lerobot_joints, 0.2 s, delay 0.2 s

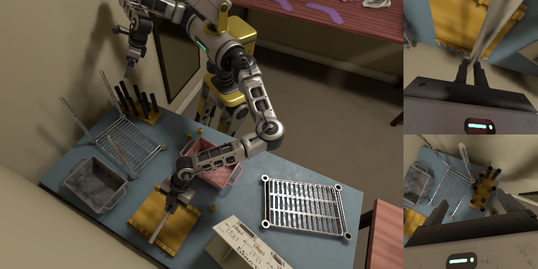R joints 118 29 -93 117 88 -99 110, 419 -105 355, 45 -21 -87, -43 -90 0, 110. L joints 81 74 -93 90 68 -55 -124, 521 478 151, 46 15 -88, -51 85 -12, 16. Torso joints 457. Base. Camera 525 756 986, -26 -50 -82, -87 49 -2
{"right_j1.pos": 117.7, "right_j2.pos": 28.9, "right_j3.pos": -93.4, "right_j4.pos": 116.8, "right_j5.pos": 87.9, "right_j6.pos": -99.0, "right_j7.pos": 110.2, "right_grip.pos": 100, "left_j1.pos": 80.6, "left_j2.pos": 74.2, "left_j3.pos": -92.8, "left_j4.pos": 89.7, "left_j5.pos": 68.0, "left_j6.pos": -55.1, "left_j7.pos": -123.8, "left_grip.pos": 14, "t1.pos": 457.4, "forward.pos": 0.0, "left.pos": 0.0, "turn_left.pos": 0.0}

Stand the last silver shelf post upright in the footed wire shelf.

{"right_j1.pos": 117.8, "right_j2.pos": 28.9, "right_j3.pos": -93.3, "right_j4.pos": 116.7, "right_j5.pos": 88.1, "right_j6.pos": -99.1, "right_j7.pos": 110.1, "right_grip.pos": 100, "left_j1.pos": 88.2, "left_j2.pos": 69.7, "left_j3.pos": -91.0, "left_j4.pos": 91.7, "left_j5.pos": 90.0, "left_j6.pos": -72.8, "left_j7.pos": -118.6, "left_grip.pos": 9, "t1.pos": 456.4, "forward.pos": -0.2, "left.pos": 0.0, "turn_left.pos": 0.0}
